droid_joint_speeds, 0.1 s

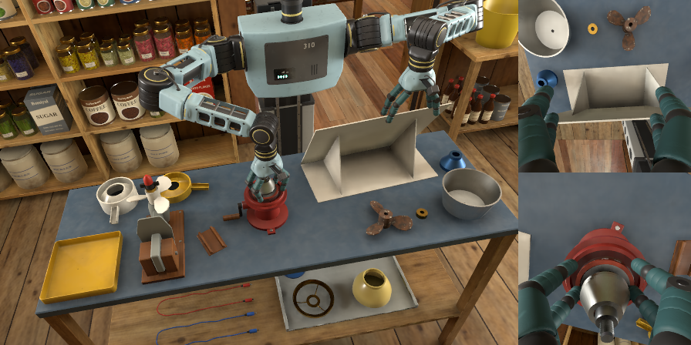R joints 102 45 -111 115 -88 76 -45, 421 -153 952, 0 -1 -100, 39 -92 1, 60, tips 18 -38 131, 19 38 131, -19 35 131, -19 -34 130. L joints 124 67 -102 119 -69 101 -37, 387 257 1131, 0 0 -100, 0 -100 0, 112, tips 19 66 131, 19 -66 131, -19 -66 131, -19 66 131. Torso joints 727. Base. Camera 1227 -234 1783, -73 5 -68, 14 99 -8

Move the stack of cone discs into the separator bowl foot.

[0.00, 0.00, 0.00, 0.00, 0.00, 0.00, 0.00, 0.46, 0.000, 0.000, 0.000, 0.000, 0.000, 0.000, 0.000, 0.103, 0.005, 0.000, -0.098, 0.007, 0.00, 0.00, 0.00, 0.00, 0.00, 0.00, 0.00, 0.00, 0.000, 0.000, 0.000, 0.000, 0.000, 0.000, 0.000, 0.000, 0.000, 0.000, 0.000, 0.000, 0.000, 0.000, 0.000, 0.00]
